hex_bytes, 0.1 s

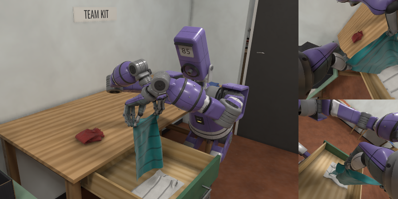R 53 473 1117, 1 100 2, 81 0 -59, 0, tips 12 42 125, 21 50 125, 3 53 127, -13 47 122. L -52 469 973, -14 97 -20, 81 0 -59, 0, tips 14 -40 125, 22 -52 126, 8 -49 125, -12 -47 121. Base. Camera 1491, 1 35 94, 100 -3 0

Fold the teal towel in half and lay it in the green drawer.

7FE7F6822818874800FFF8008008008008008008008008008008008008077FC8188128087FCFFF800800800800800800800800800800800800800800800
